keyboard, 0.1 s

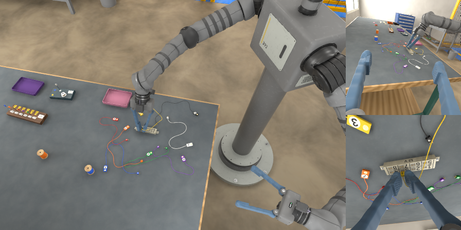R -164 983 567, -10 91 -40, 97 0 -23, 6. L 241 829 245, -85 7 52, 52 -2 86, 124. Camera 1016, -1 84 55, 100 2 0

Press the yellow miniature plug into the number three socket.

R> f1 x2
